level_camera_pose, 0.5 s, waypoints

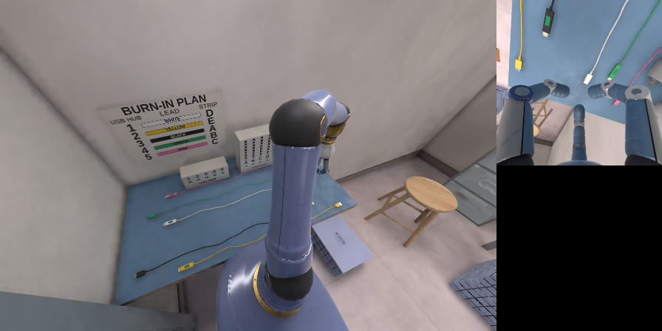R 284 526 484, 1 100 1, -28 0 96, 30, tips 0 -24 133, 20 11 133, -20 11 133. Base. Camera 1419, 0 73 69, 100 0 0
R571632371501600501472500596030t500500500i500500500m500500500 B500500500

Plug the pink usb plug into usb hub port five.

R570637386501600501530499595030t500502500
